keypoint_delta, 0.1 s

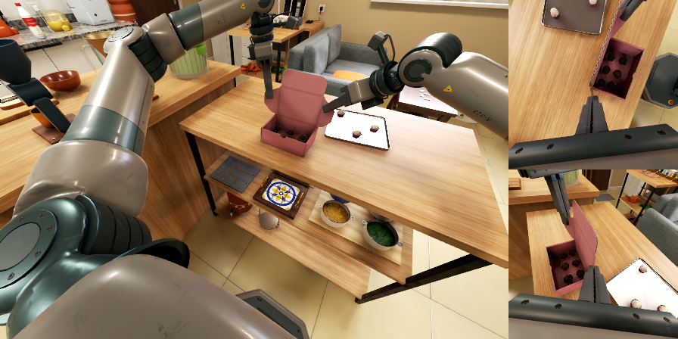R 234 295 535, -32 70 63, 89 0 46, 1. L 55 300 640, 18 98 -1, -6 0 -100, 1. Base. Camera 442, 0 74 67, 100 0 0

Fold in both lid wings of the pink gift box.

R479500492526500514538500509 L500500488505501504494501512 B500500500
